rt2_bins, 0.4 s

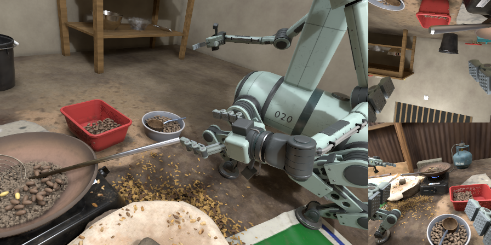R 570 -103 438, -12 99 -11, 92 7 -38, 116. L 201 479 364, 94 -17 -29, 7 94 -32, 116. Camera -14 917 646, 44 -75 -50, -79 -59 18

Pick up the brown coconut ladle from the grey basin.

0 128 128 128 128 128 128 0 141 124 135 133 133 119 9
